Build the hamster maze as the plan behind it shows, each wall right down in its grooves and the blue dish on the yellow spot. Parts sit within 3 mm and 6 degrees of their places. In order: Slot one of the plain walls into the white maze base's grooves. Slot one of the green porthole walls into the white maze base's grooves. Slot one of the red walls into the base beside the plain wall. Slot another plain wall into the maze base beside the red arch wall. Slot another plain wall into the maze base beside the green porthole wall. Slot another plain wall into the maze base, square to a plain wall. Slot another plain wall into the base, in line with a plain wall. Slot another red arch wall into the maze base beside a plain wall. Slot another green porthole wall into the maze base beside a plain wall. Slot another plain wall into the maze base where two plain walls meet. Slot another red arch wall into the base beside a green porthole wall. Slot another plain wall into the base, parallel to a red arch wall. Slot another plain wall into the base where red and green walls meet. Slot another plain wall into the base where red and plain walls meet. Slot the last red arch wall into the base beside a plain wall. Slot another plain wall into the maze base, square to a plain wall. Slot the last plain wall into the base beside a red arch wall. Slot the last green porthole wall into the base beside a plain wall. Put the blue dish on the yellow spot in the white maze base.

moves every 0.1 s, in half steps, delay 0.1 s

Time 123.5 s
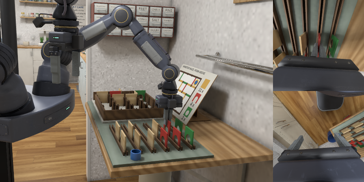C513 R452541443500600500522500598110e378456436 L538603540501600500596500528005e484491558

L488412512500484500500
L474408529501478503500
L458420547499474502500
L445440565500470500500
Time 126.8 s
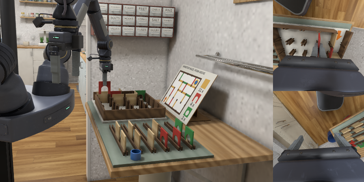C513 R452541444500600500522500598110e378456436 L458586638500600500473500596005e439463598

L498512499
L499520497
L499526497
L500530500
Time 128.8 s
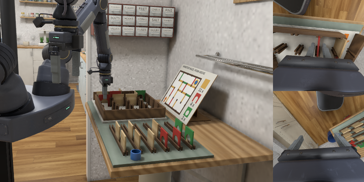C513 R452541444500600500522500598110e378456436 L458602638500600500473500596027e449473607

L509448489500510500500
L528458468500518500500
L552472447500524500500
L568486431500528500500
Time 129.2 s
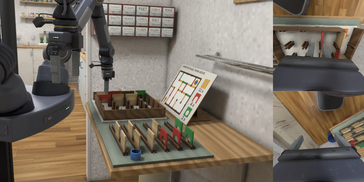C513 R451541444500600500522500598110e378456436 L464595632500600500485500599027e446467600

L574494425500530500500
L577500420500534500500
L577500420500534500500
L579498421500536500500
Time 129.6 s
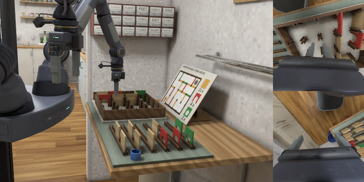C513 R452541443500600500522500598110e378456436 L480594616500600500508500600027e452466592

L578498423498538499500
L575498424498538499500
L576500422498538499500
L576498422501538498500
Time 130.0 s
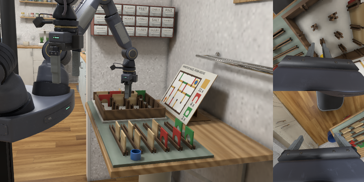C513 R452541443500600500522500598110e378456436 L497594599499600500535501594027e459468585

L575498424501540498500
L576498422500540500500
L577498425498538499500
L577498425498538499500
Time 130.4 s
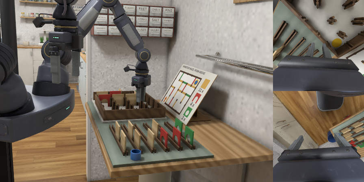C513 R452541443500600500522500598110e378456436 L513594583499600500560500580027e467472578

L576498422500540500500
L576500422501540498500
L577500420499538497500
L574498425498534499500
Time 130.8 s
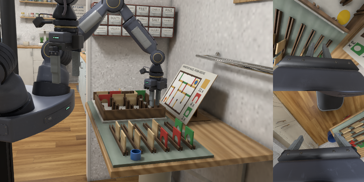C513 R452541443500600500522500598110e378456436 L529594566500600500581500559027e475479570

L576498426500532500500
L577502425500532500500
L575510424498532499500
L562526439499528497500
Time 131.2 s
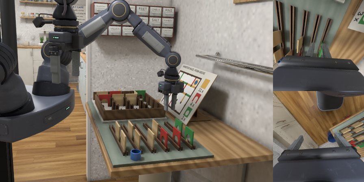C513 R452541443500600500522500598110e378456436 L545595550499600500592501539027e483490563

L544540456501526498500
L524550475500518500500
L507552492
L500542500
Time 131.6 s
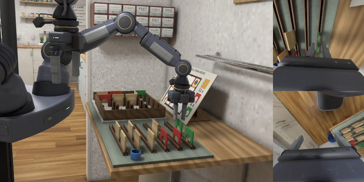C513 R452541443500600500522500598110e378456436 L552605544499600500596501526027e489502559

L497524501
L497510501
hold
hold
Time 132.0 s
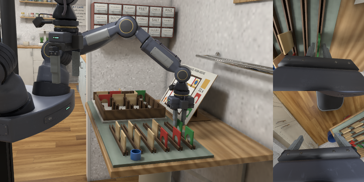C513 R452541443500600500522500598110e378456436 L552609544499600500596501527027e490504559

L499498502499500497473
hold
L497498501500500500500
hold
hold
